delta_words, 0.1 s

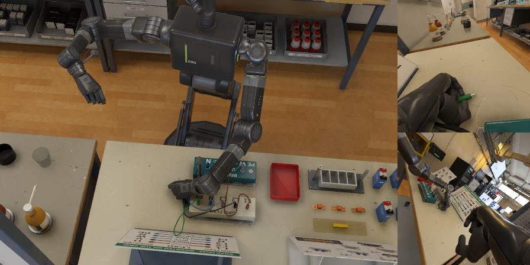R -389 1464 1055, 26 91 -32, 57 -42 -71, 10, tips 18 29 107, 17 65 108, 6 43 74, -10 40 66, -21 39 60. L -66 1719 801, -8 91 41, 98 0 19, 2, tips 18 -34 106, 18 -59 108, 7 -43 74, -10 -40 66, -21 -39 59. Base. Camera 1716, 1 85 53, 100 -1 0

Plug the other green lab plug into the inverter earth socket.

R right 0 tipaway 0t500499500i500500500m500500500r500500500l501500500 L down 3 away 1 tipaway 0 close 2t500497497i501505497m500500499r500500499l500500499 B500500500
